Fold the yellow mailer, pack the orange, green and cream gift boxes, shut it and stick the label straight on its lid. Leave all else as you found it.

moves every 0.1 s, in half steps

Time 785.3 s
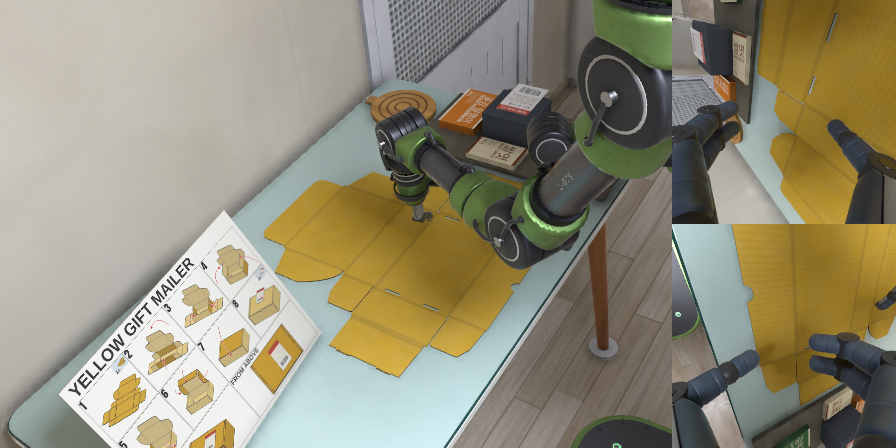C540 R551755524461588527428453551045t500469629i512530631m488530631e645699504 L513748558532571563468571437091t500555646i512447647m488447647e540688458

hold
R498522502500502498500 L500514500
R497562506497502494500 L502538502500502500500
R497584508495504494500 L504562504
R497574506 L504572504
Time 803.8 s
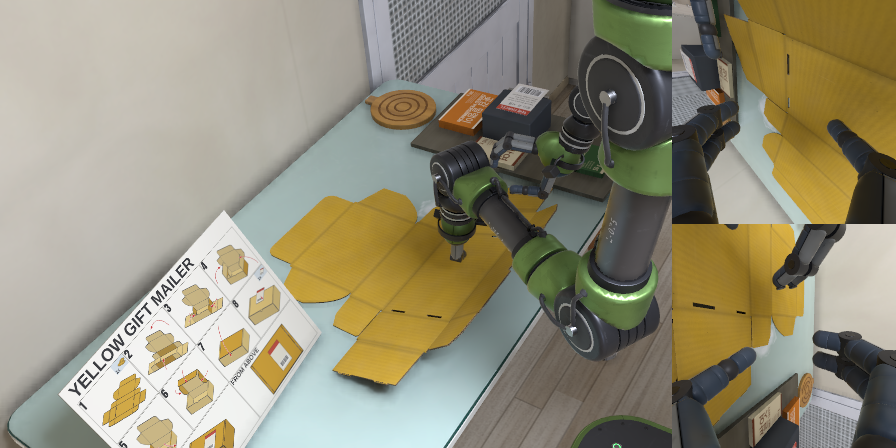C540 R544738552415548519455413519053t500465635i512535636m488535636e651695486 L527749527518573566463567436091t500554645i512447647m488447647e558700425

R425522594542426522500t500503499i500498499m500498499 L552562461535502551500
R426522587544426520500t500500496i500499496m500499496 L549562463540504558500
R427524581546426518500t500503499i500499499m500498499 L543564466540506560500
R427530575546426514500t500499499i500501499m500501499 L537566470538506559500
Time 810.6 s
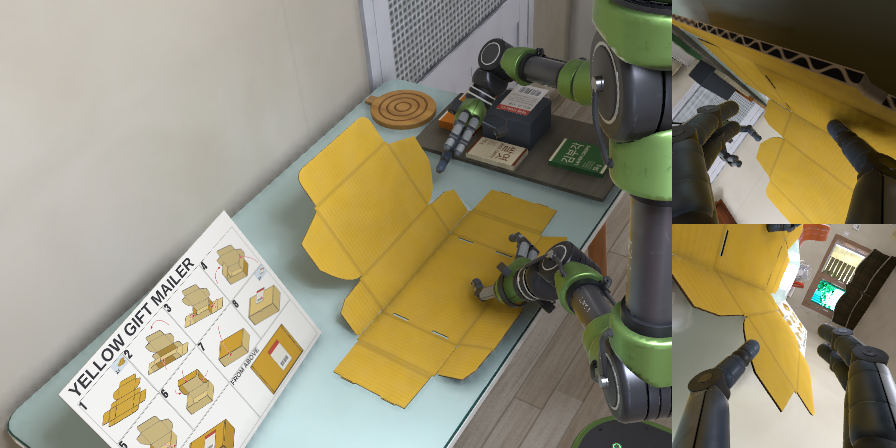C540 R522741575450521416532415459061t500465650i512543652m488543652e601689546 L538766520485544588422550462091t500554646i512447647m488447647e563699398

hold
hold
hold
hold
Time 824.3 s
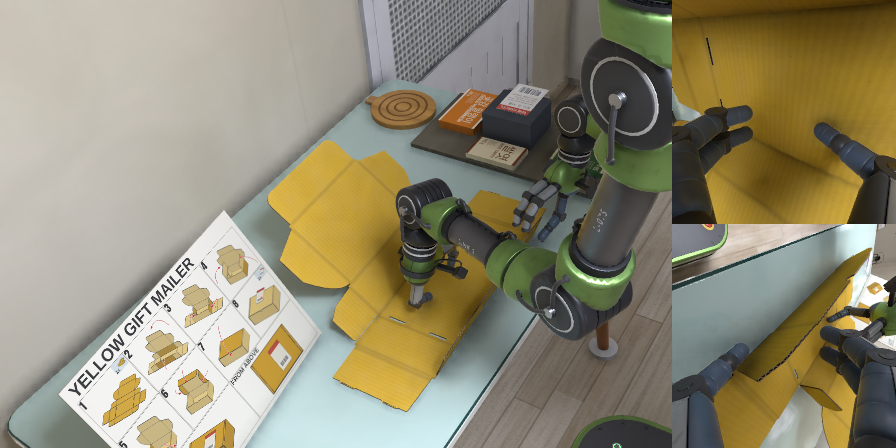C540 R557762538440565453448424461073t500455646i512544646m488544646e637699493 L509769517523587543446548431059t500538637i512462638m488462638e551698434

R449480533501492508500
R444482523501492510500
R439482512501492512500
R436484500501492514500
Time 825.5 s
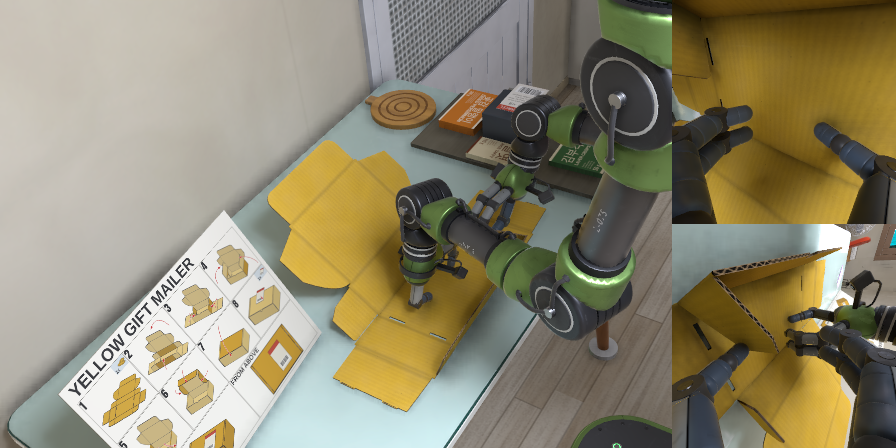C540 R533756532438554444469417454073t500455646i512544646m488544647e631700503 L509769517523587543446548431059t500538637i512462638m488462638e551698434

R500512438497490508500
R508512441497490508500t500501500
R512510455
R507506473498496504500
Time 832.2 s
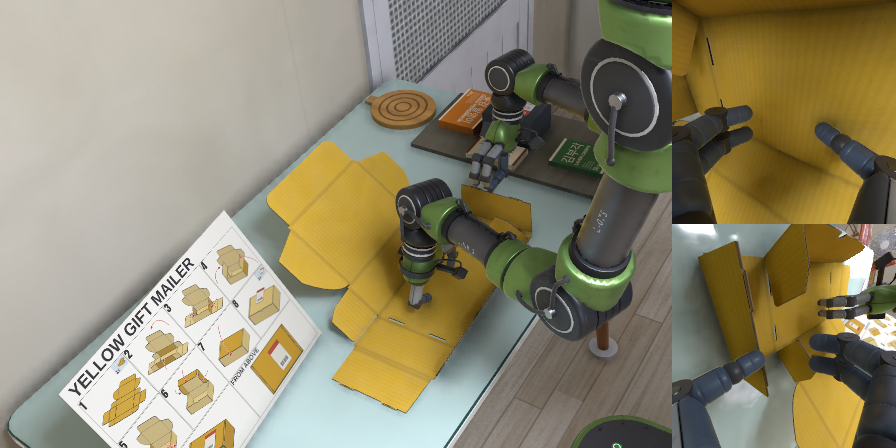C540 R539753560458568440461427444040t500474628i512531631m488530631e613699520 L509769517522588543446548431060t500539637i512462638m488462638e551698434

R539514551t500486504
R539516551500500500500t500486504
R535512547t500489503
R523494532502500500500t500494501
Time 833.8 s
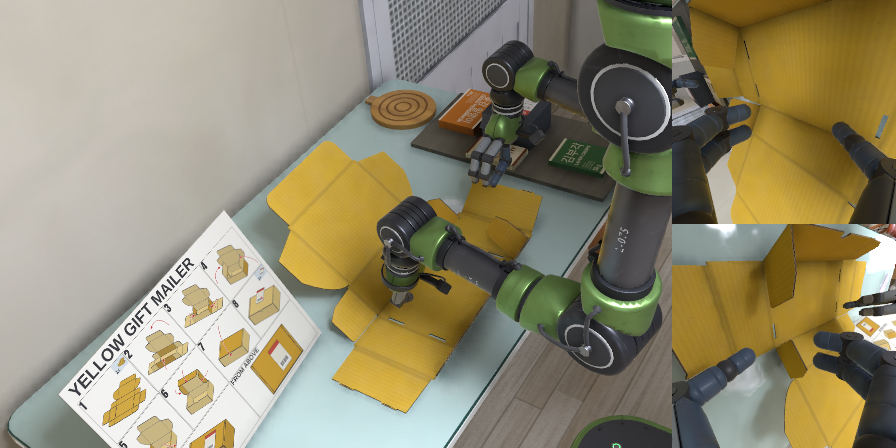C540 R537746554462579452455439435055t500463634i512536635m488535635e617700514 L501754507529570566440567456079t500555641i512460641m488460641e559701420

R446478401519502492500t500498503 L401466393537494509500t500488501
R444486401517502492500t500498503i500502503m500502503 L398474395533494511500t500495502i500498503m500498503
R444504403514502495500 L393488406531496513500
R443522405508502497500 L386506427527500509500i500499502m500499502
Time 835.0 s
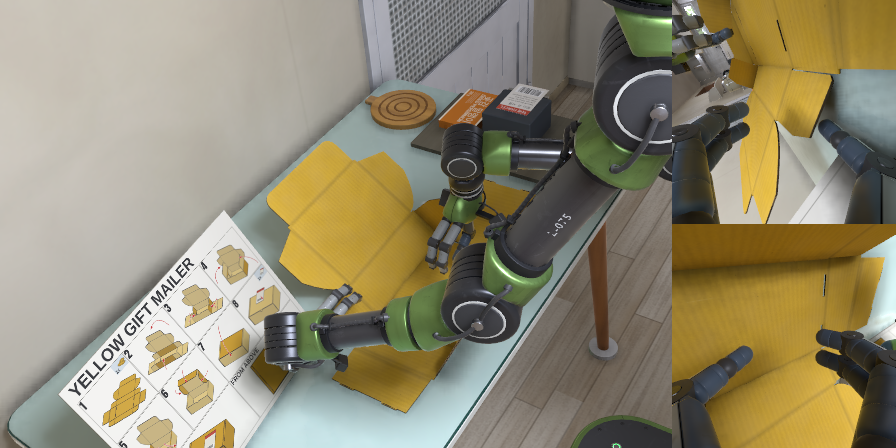C540 R514762517466587463451450429061t500461638i512538639m488539639e610699510 L463764498548536580447584494070t500544644i512457645m488457645e519689431

R499570494
R502544500 L504500500500500500500
R502524500
R502522500
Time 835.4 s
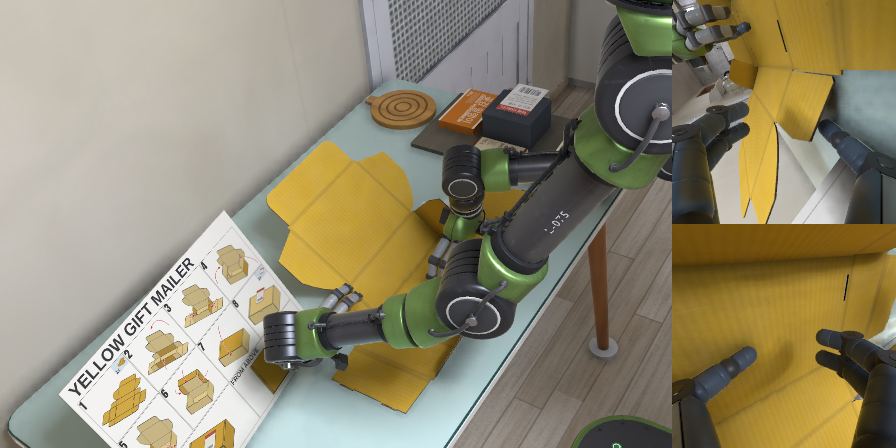C540 R514770517465587464451451428056t500466636i512538639m488538639e608699510 L464764498549536580447585494070t500544644i512457645m488457645e518688431

Rt500494502 L500500500
Rt500492503
Rt500490504
R499514494t500488504
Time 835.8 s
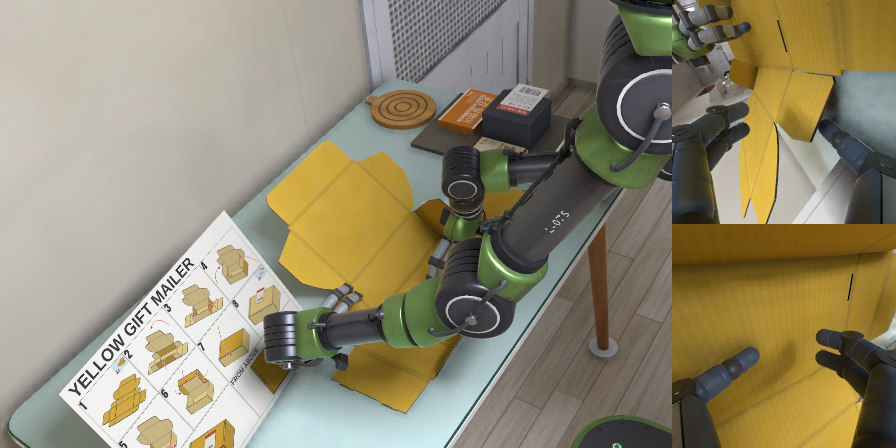C540 R514771517466587465450452428054t500468635i512538639m488538639e608699510 L464764498549536580447585494070t500544644i512457645m488457645e518688431

Rt500487504
Rt500485505
Rt500484505
Rt500483505 L500502502
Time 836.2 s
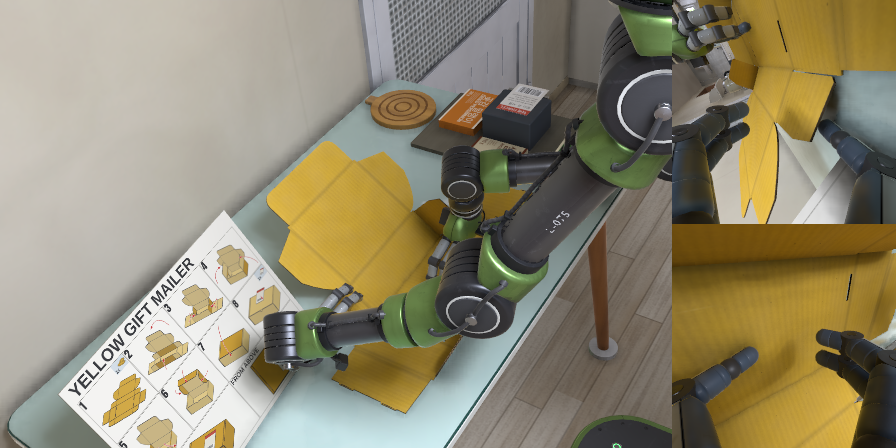C540 R514770517466587465450452428055t500467635i512538639m488538639e608699510 L464764498548536580447585494070t500544644i512457645m488457645e518688431

Rt500483505
Rt500482504
Rt500481504
Rt500480504
hold
Rt500479503
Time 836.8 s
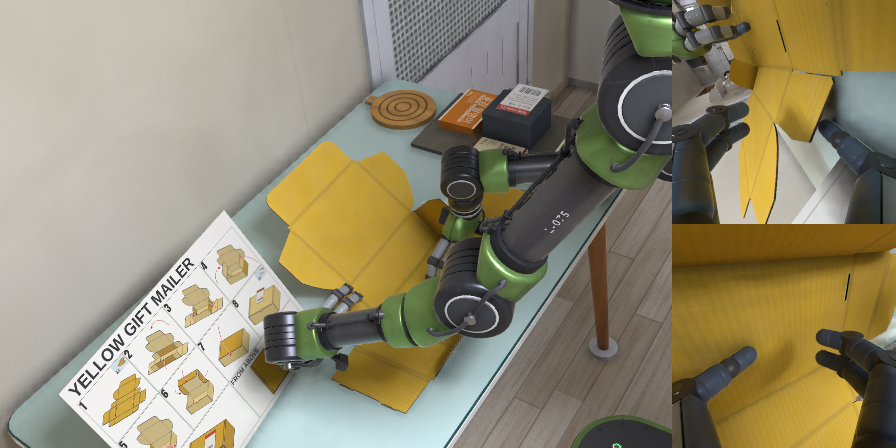C540 R513770516466588465450452428057t500465637i512538639m488538639e607699510 L464764499548536580447585494070t500544644i512457645m488457645e518688431

Rt500479503 L508496503
Rt500478503 L519490506500502500500
Rt500477503 L528474497
L533460485
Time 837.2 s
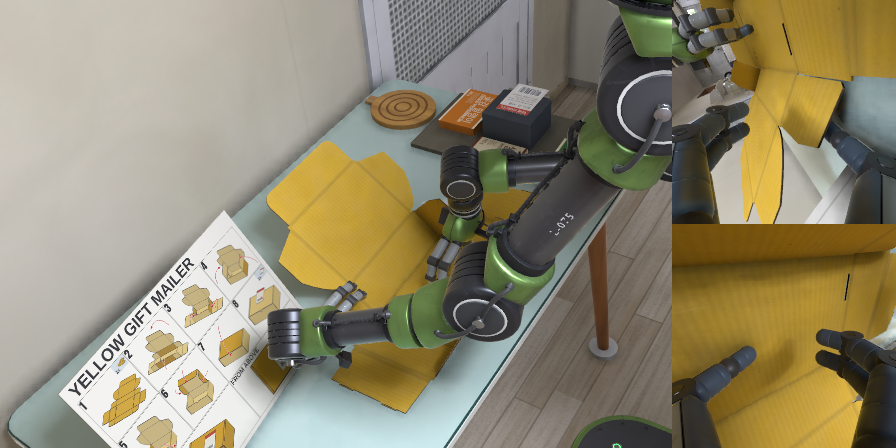C540 R513770516466588465450452428058t500464637i512538639m488538639e607699510 L466763499549536579447585495070t500544644i512457645m488457645e521690431

Rt500477502 L540452480
Rt500476502 L551454483
L562458494
Rt500476502 L567466504
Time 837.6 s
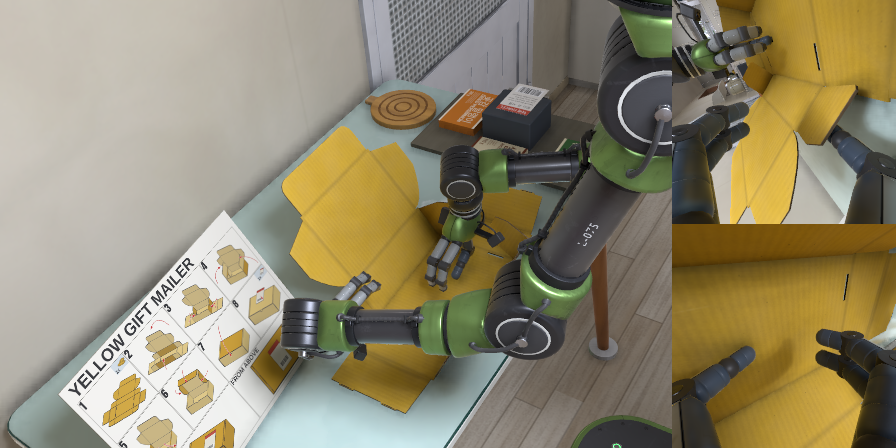C540 R513769516466588465450452428059t500463637i512538639m488538639e607699510 L474755496549536579447584494071t500546644i512457645m488457645e535696426

L570476517t500498500
L569484530
Rt500476502 L566496540t500497500
L559506547
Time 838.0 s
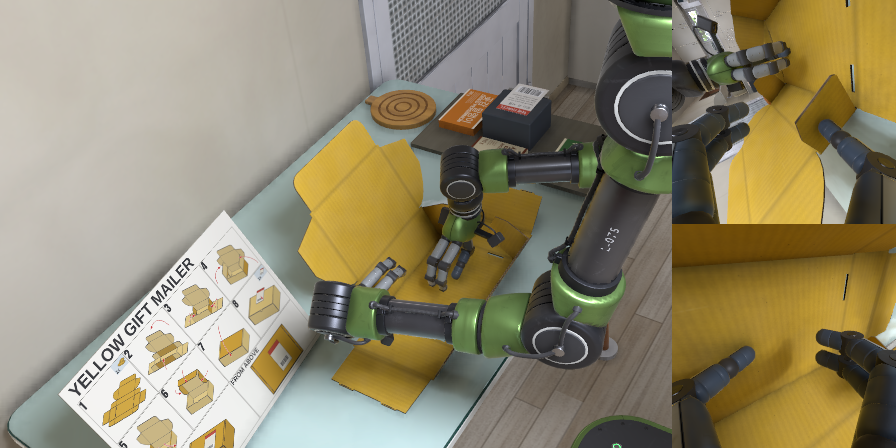C540 R513769516466588465450452428059t500463637i512538639m488538639e607699510 L486751499549536579447584494071t500545644i512457645m488457645e545699424

Rt500475501 L545514552
L532520559
L520526560
Rt500475501 L510532559
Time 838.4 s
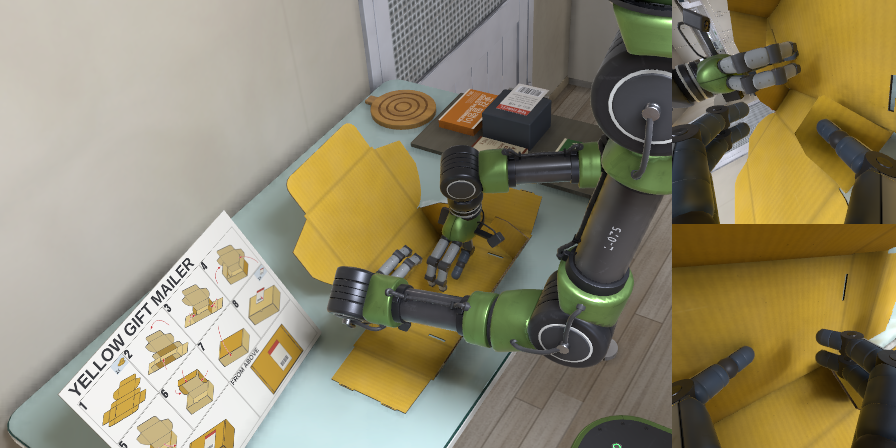C540 R513769516466587465450452428060t500462637i512538639m488538639e607699510 L493754509549536579447585495068t500543644i512457645m488457645e547699425

L499538552
L494538545t500501500
L493528531
Rt500475501 L496516516t500502500
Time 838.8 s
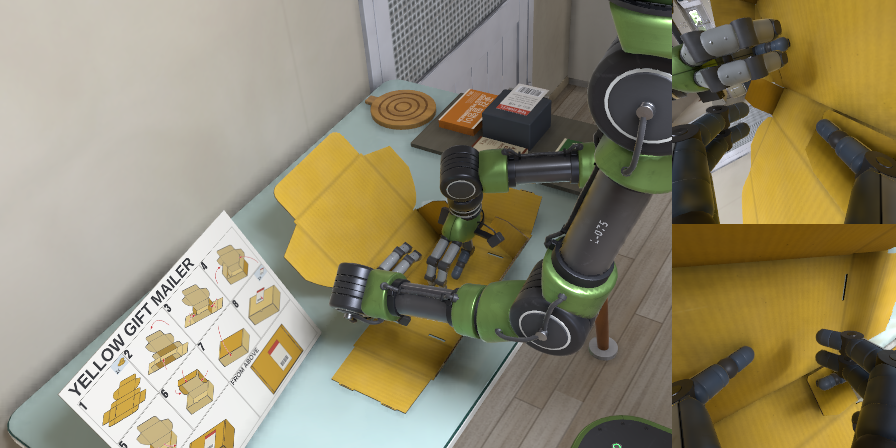C540 R513769516466587465450452428060t500462637i512538639m488538639e607699510 L492760516549535579447585495067t500542644i512457645m488457645e542698429

hold
L500500498t500500496i500503496m500503496
L501478470t500498500i500503500m500503500
L500452438t500491498i500507499m500507499
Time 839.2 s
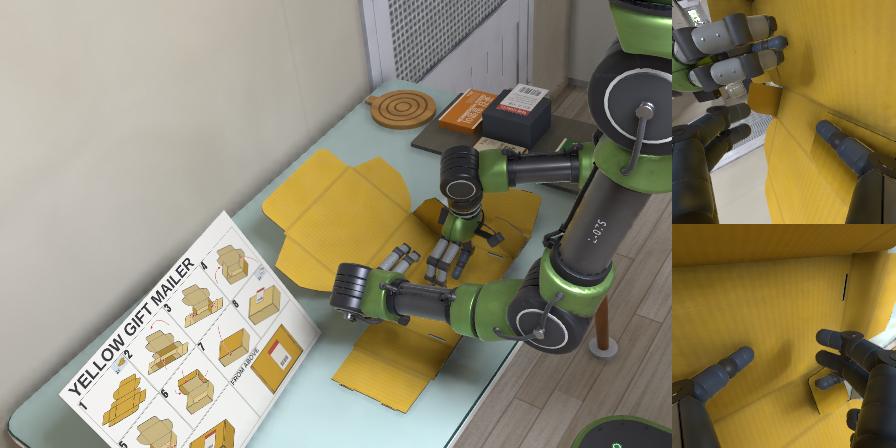C540 R513769516466587465450452428060t500462637i512538639m488538639e607699510 L492760516549536579447585495065t500541642i512460643m488460643e543698429

L479444412t500482496i500513498m500513498
L456452402t500480494i500516496m500516496
L446456419498500500500t500482493i500515496m500515496
Rt500475501 L454454442494500501500t500489494i500510496m500510496
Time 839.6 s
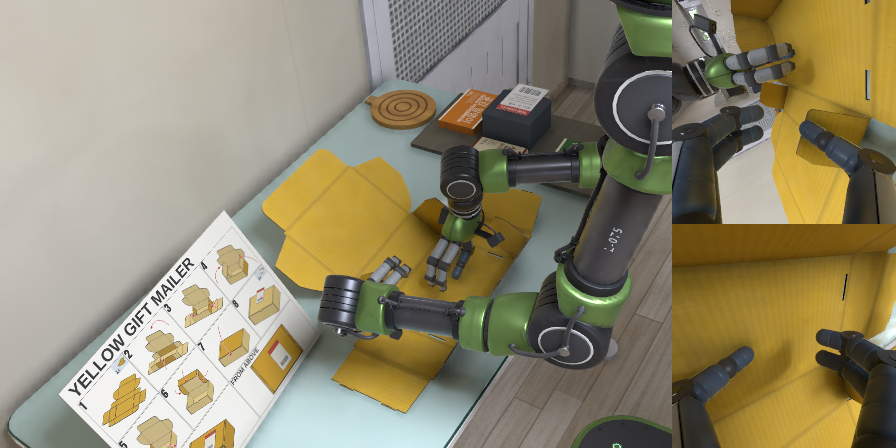C540 R513769516466587465450452428060t500462637i512538639m488538639e607699510 L487751500549536580447585494030t500521637i512474641m488474641e546699424

L463460473478496504500t500513494i500491494m500491494
L471474495461492508500t500510494i500496491m500496491
L473492513447490511500t500512496i500492493m500492493
L478504522441488512500t500503497i500499495m500499495
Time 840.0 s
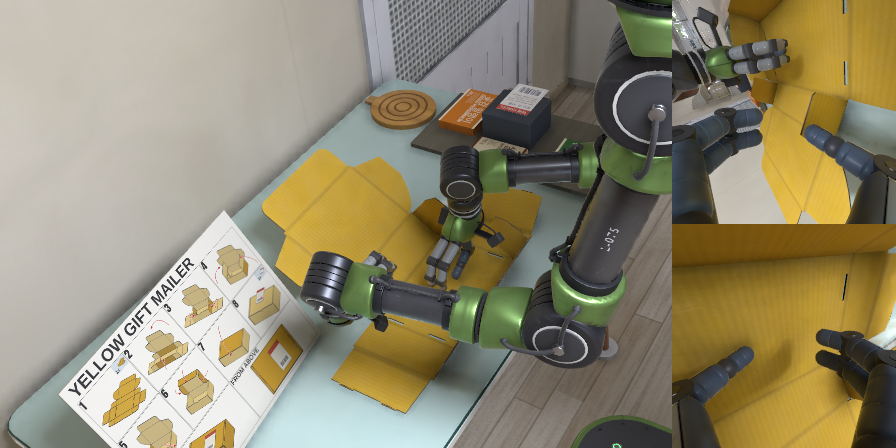C540 R513769516466587465450452428060t500462637i512538639m488538639e607699510 L481746497544552573444580477039t500528631i512472632m488472632e545699425

L479512528441486512500
L481516530439486514500t500499499i500501499m500501499
L481518530439486514500
L481518532439488512500t500497500i500503500m500503500
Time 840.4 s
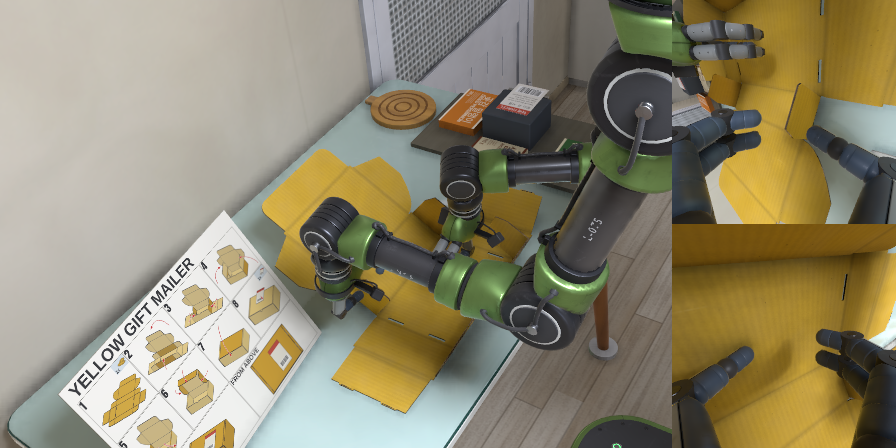C540 R513769516466587465450452428060t500462637i512538639m488538639e607699510 L478749501534578553442562447041t500529629i512472631m488472631e540697432

L481520532439486512500t500498499i500502499m500502499
L483522532441488514500t500498500i500502500m500502500
L487534531443488514500t500498500i500502500m500502500
L491544529451490511500t500493498i500505499m500505499
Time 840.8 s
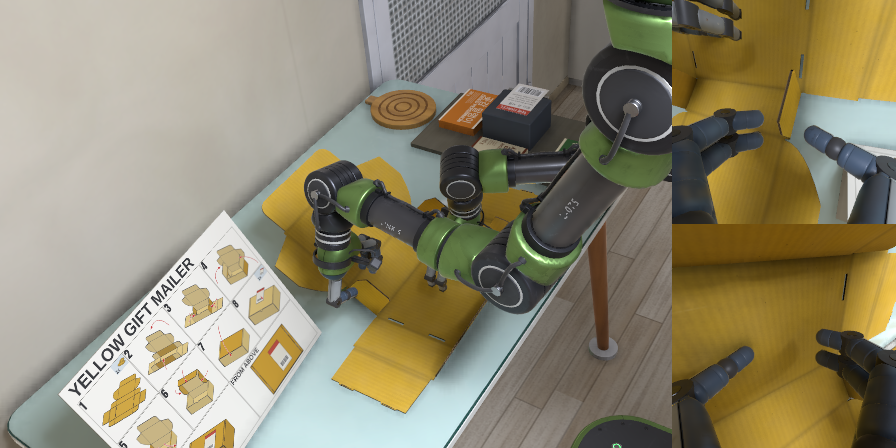C540 R513769516466587465450452428060t500462637i512538639m488538639e607699510 L474754505525594525444535425036t500527629i512474630m488474630e532691445

L500558524465492507500t500496500i500505500m500505500
Rt500474501 L508562515t500496500i500505500m500505500
L509548507t500497502i500504501m500504501
L504526504t500496501i500504500m500504500
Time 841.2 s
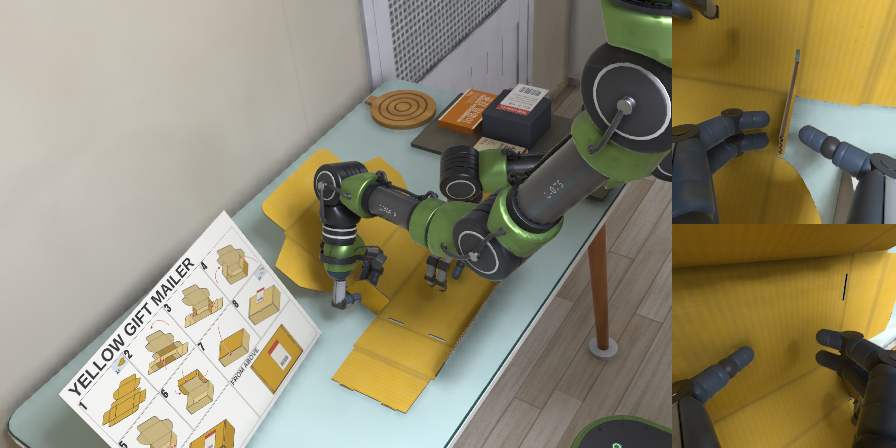C540 R513769516466587465450452428060t500462637i512538639m488538639e607699510 L475763508521597511446521419025t500522629i512479630m488479630e529686454

Lt500496500i500505500m500505500
Lt500495500i500505500m500505500
Lt500495500i500505500m500505500
Lt500495500i500505500m500505500
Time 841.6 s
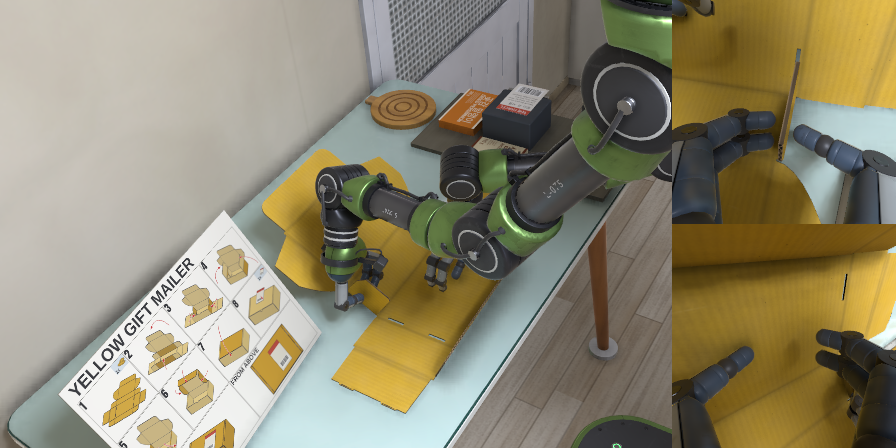C540 R513769516466587465450452428060t500462637i512538639m488538639e607699510 L475764508521597511446521419015t500516629i512485630m488485630e529686454

Lt500495500i500505500m500505500
Lt500495500i500505500m500505500
Lt500495500i500505500m500505500
Lt500495500i500505500m500505500
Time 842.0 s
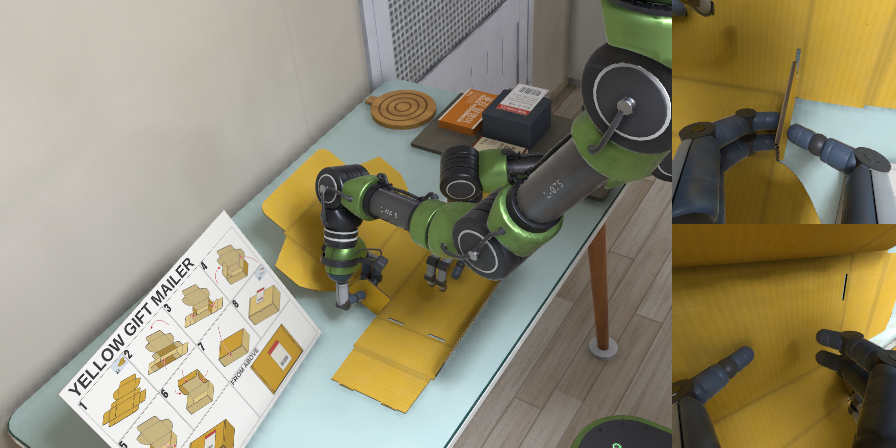C540 R513769516466587465450452428060t500462637i512538639m488538639e607699510 L475764508521597511446521419004t500511629i512490630m488490630e529686454

Lt500495500i500505500m500505500
Lt500499499i500501499m500501499
Lt500493494i500505496m500505496
Lt500487489i500510493m500510493
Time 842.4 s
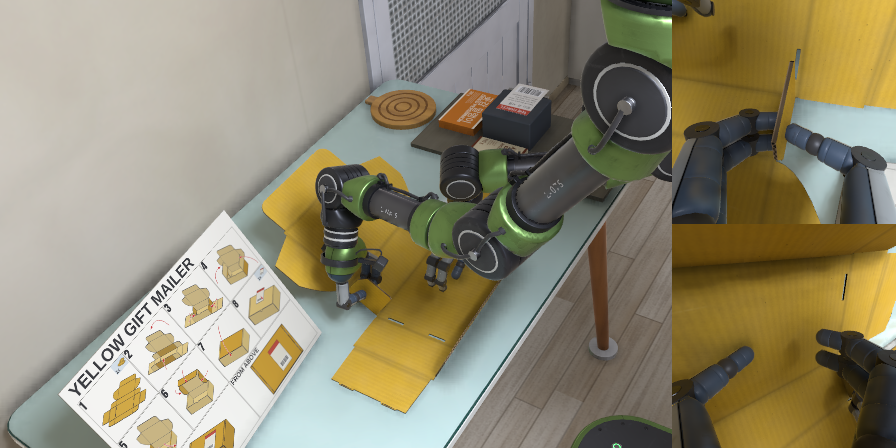C540 R513769516466587465450452428060t500462637i512538639m488538639e607699510 L475764508521597511446521419000t500508629i512492630m488492630e529686454

Lt500483486i500513491m500513491
Lt500485488i500512492m500512492
Lt500485489i500512493m500512493
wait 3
L510494495502500504500
L521492488505500510500
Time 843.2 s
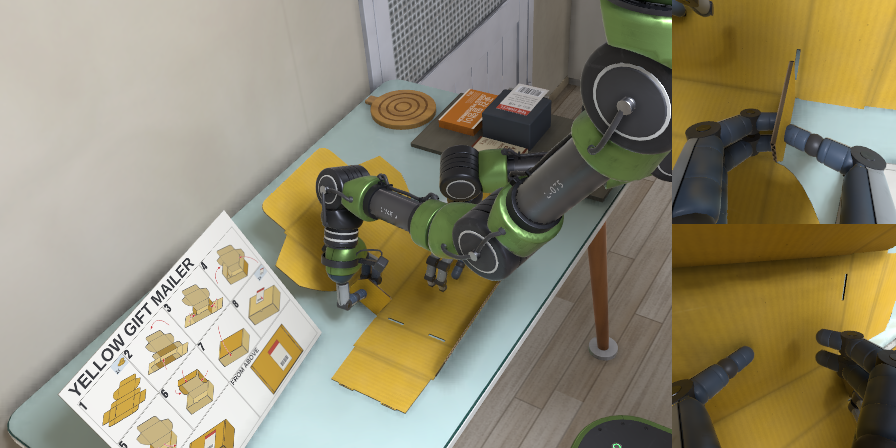C540 R513769516466587465450452428060t500462637i512538639m488538639e607699510 L475765508521597511445521419000t500507627i512493630m488493629e529687453

L532490479507500511500
L536494476509500515500
L536500474519500526500
L536506474528500540500i500513491
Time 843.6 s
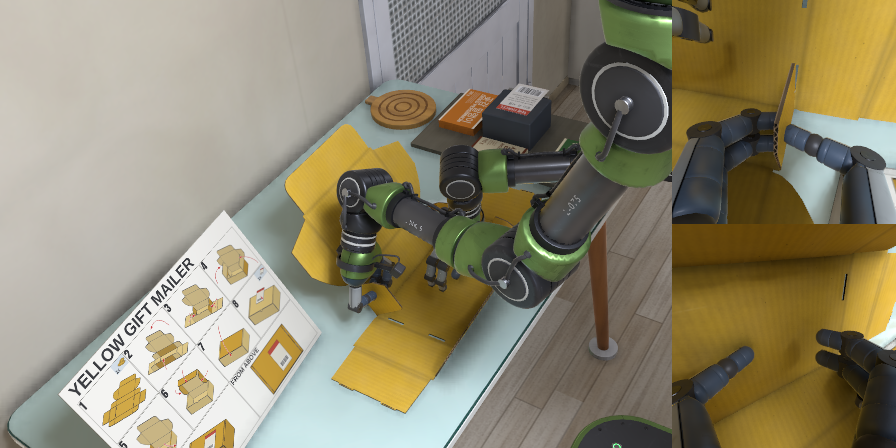C540 R513769516466587465450452428060t500462637i512538639m488538639e607699510 L480763504511598518443521420000t500507627i512493631m488493629e539694444

L538512474537500551500
R506518501 L536514474537500553500
R506480503 L528512481528500538500
R509436507 Lt500486490i500513489
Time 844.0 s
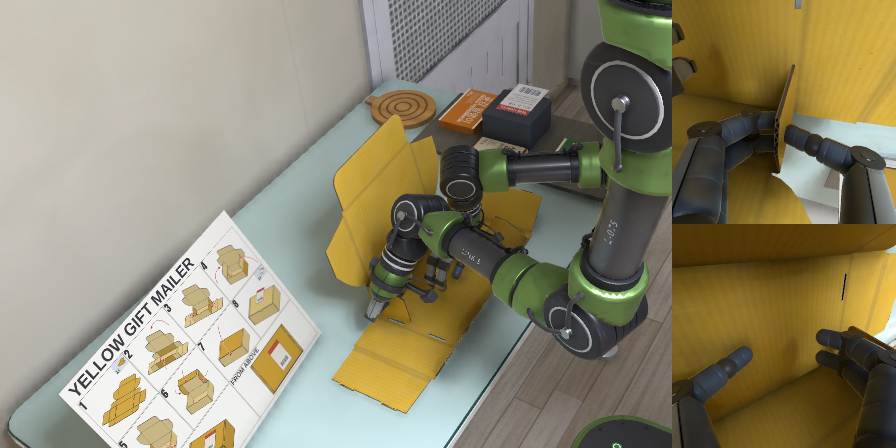C540 R513768516466587465450452428065t500456638i512538639m488538639e607699510 L485765501483591537437519424000t500507627i512493631m488493629e556700425

R520406522492498505500 L506504497505500506500
R534394543489498507500t500504501i500500501m500500501
R555414569485498508500t500518501 L504504498
R571436588483498510500t500520500i500501501m500501501 L506504497500500500500
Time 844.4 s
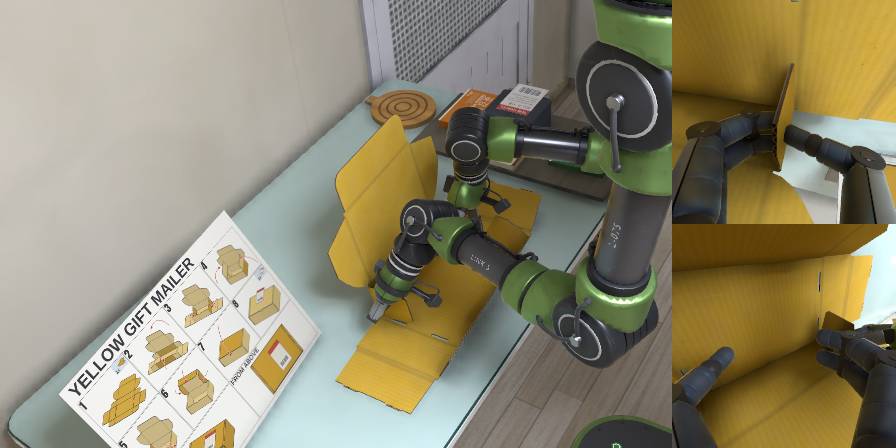C540 R518753522464584460452447431077t500445640i512539640m488539639e613700510 L485765501480590539437519425000t500507627i512493630m488493629e557700423

R578452599481496510500t500514500
R580460603479496510500i500501501m500501501 Lt500487492i500514490
R580462605479496508500
R580466605481498508500t500501501
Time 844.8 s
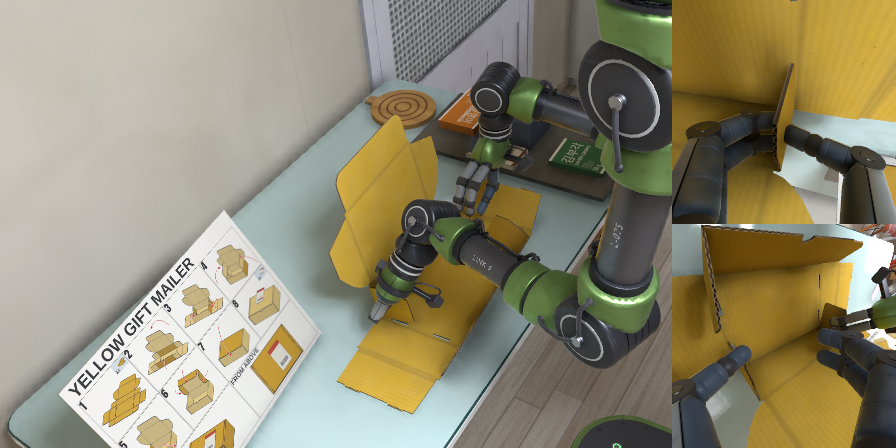C540 R531745540460577449456436437064t500459639i512540640m488540640e618700511 L485765501480590539437519425000t500507627i512493630m488493629e558700423

R580470605483498508500i500500501m500500501
R580482605485498508500
R578508603488498505500
R574536597492498503500
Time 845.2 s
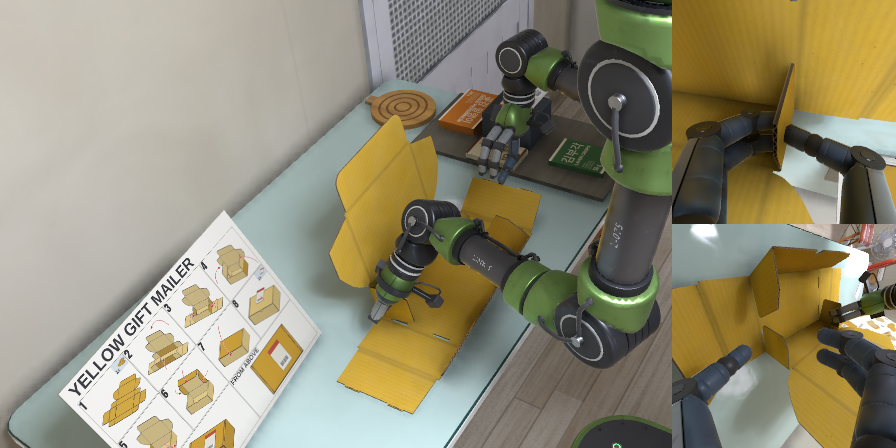C540 R544742558457569442460428443064t500459640i512540641m488540641e618700516 L485765501480590539437519425000t500507627i512493630m488493629e558700423

R567562590
R560582581 Li500514489
R544600558
R525612534
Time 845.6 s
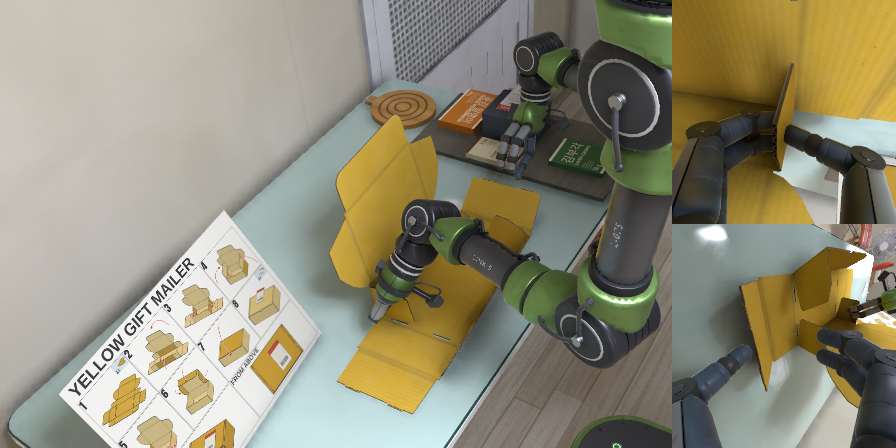C540 R555754572457567440461426445064t500459640i512540641m488540641e616699522 L485765501480590539437519425000t500507627i512493630m488493629e558700423

R507588505
R497554490
R493520489
hold
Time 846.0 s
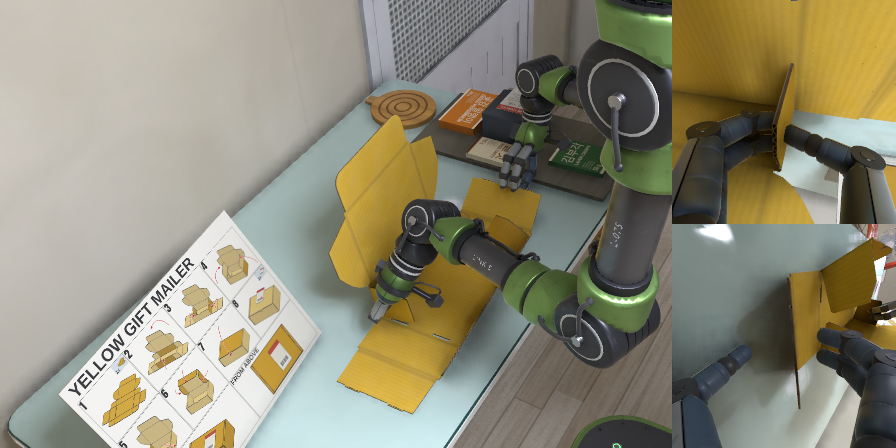C540 R555766573458568440461426445064t500459640i512540641m488540641e616699524 L485765501480590539437519425000t500507627i512493630m488493629e558700423

Lt500487493i500515488
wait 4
R502498498
hold
hold
hold
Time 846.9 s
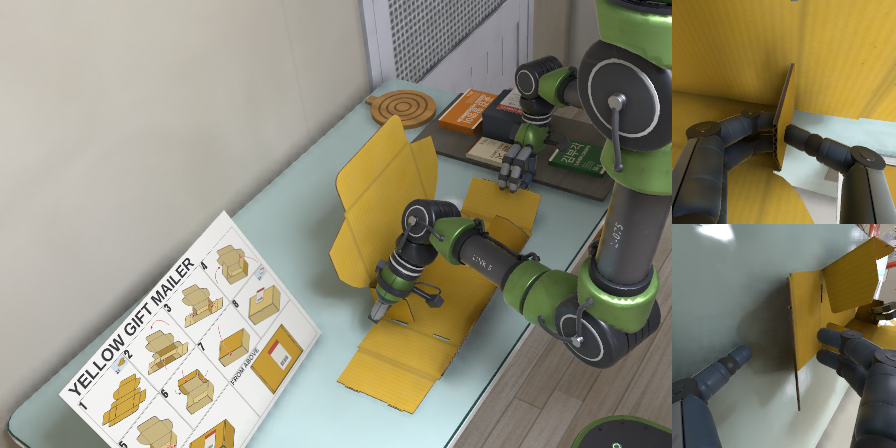C540 R555766573458568440461427444064t500459640i512540641m488540641e616699523 L485765501480590539437519425000t500507627i512493630m488493629e558700423

R487500485500498500500 L506508495507500509500
R471500469500494500500 L509510493512500517500
R462498455 L511510491512500517500
R461498449t500498503i500502503m500502503
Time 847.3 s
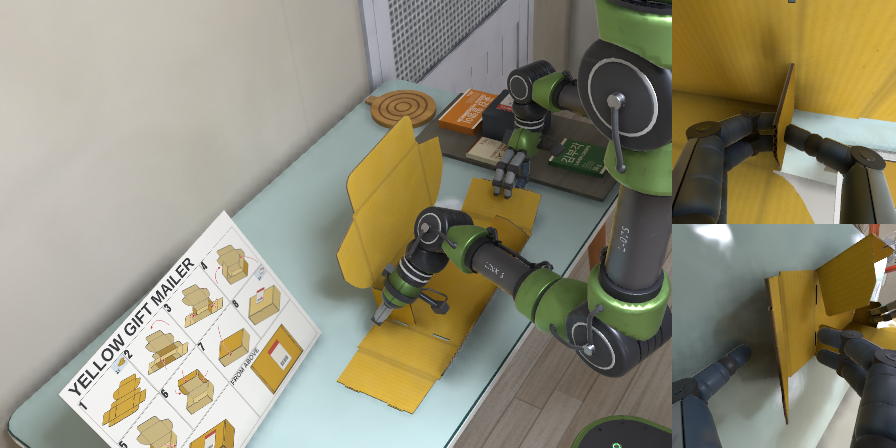C540 R551766568459568439462427443064t500459640i512540641m488540641e615699522 L486765500473586544436518426000t500507627i512493630m488493629e561701419

R465496449498500500500 Lt500488493i500515487m500511495
R469490451496502502500t500496505i500504505m500504505
R476470464493512511500t500496503i500503503m500503503
R484452475490524517500t500496502i500504502m500504502
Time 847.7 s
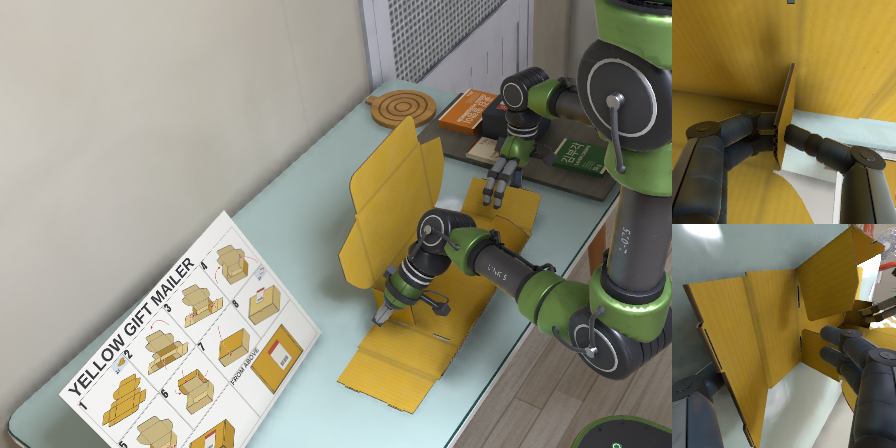C540 R545763560455566439462425446074t500454645i512545646m488545646e616699519 L486765500472585545436518426000t500507627i512493630m488493629e561701418

R490440481488536523500t500496501i500504501m500504501
R490434481486542525500t500497500i500503500
R488434479486546523500t500495500i500505500m500505500
R482436476486546523500t500495500i500505500m500505500
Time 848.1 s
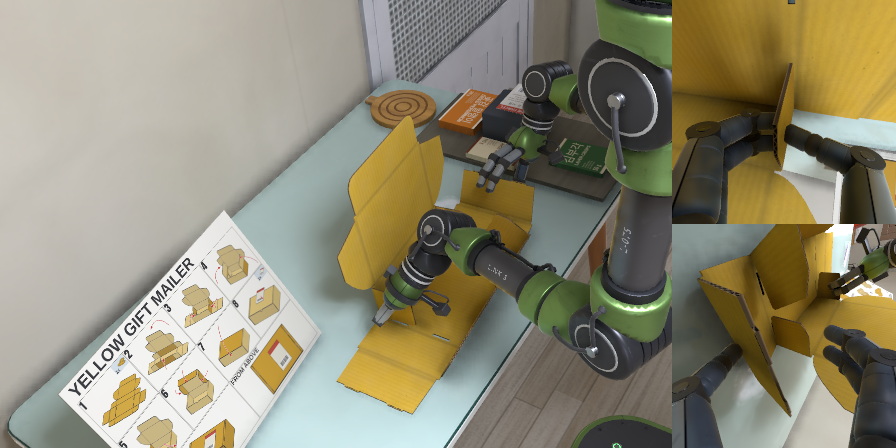C540 R543752557433554449461416462085t500447645i512549647m488549647e623701511 L486765500472585545436518426000t500507627i512493630m488494629e561701418

R477440472486548521500t500495500i500505500m500505500
R477446468486550519500 L502506498
R474452464486552517500 L504510498502502504500
R474460462488554517500t500503501 L506512495505502506500
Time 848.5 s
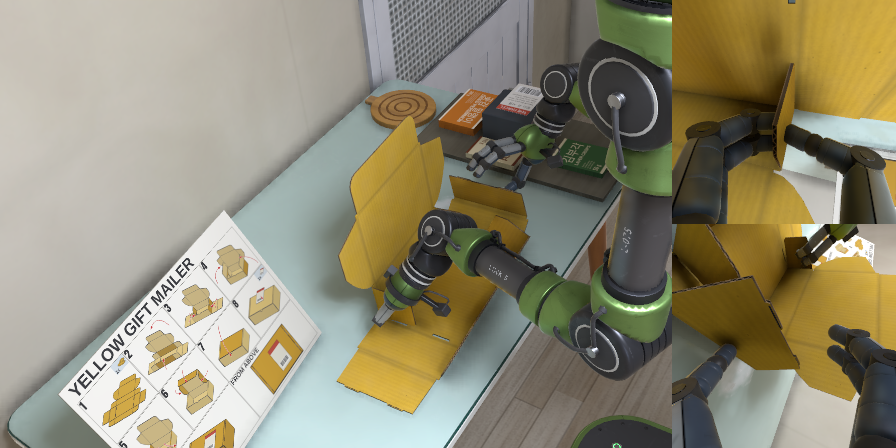C540 R539744554417544465462411477094t500441645i512553647m488553647e631700500 L486765500472585545435518426000t500507627i512493630m488493629e561701418

R474470460490552517500t500504501 L508516495505500510500
R476482458492550517500t500506501i500498500m500497500 L508518495507500509500
R482496462494548521500t500503500m500498500 L508520495505500510500
R489510469499546526500t500510500i500492500m500492500 L506520495505502508500t500488494i500516486m500511494
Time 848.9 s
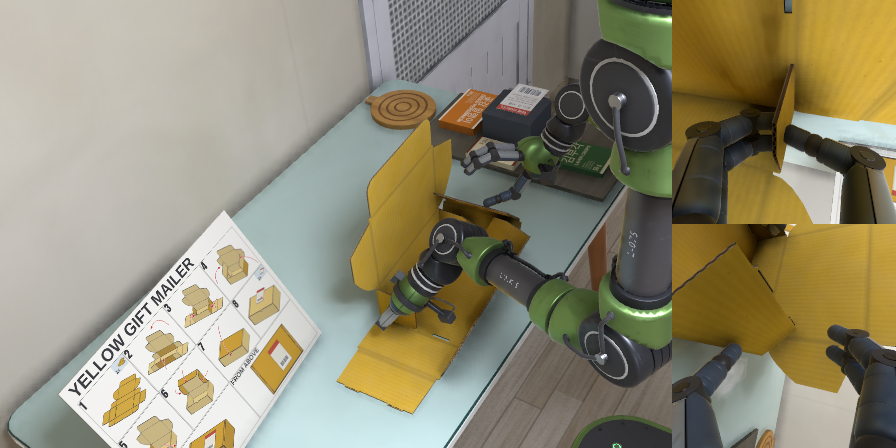C540 R535739547406533494467406494087t500448646i512551647m488551647e642698491 L487767500466580549434517427000t500507627i512493630m488493629e563701415

R500528476505542530500t500520499i500483500m500484500 L504518498503500506500
R506544481511538531500t500523498i500480499m500481499
R508552481519534530500t500523496i500480498m500480498
R508548481525530528500t500489501i500506500m500506500
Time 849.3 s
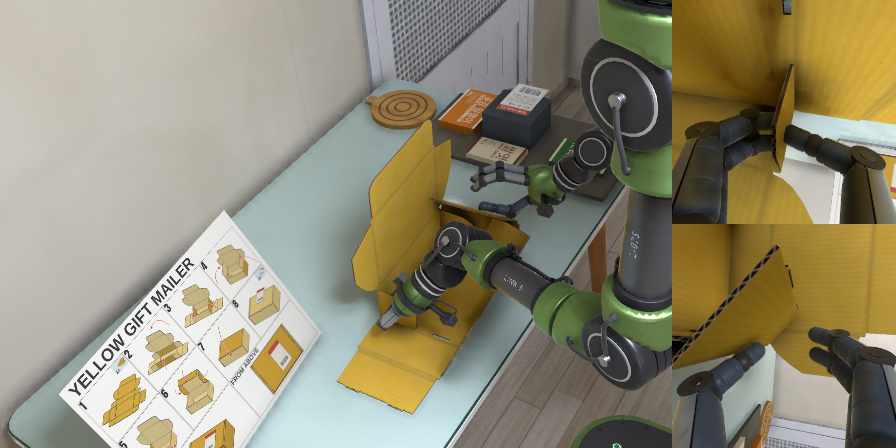C540 R535745545403515518483402493039t500475642i512531646m488531646e653694487 L487767500464579550434516427000t500507627i512493629m488493629e564701414

R504532484522518520500t500478502
Rt500470503
Rt500472500
Rt500470500
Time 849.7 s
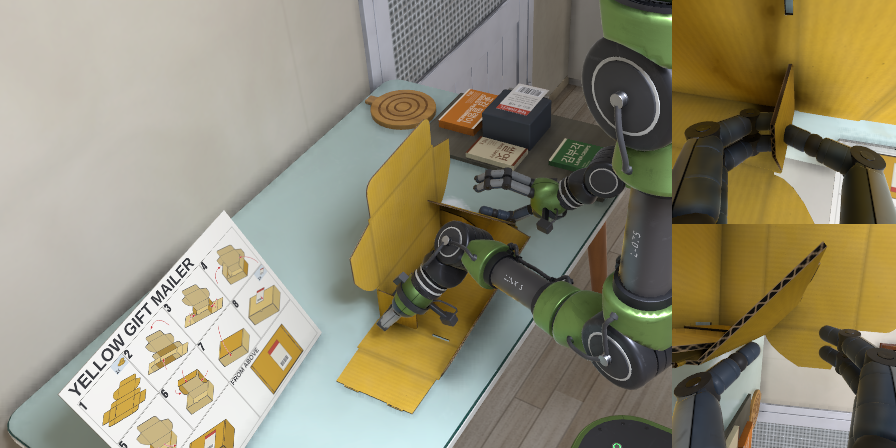C540 R536747543403507524489402486070t500457646i512544647m488544647e658693489 L487767500464579550434516427000t500507627i512493629m488493629e564700414

Rt500470499 Lt500489495
R496502498t500495499
Rt500510501
Rt500514501
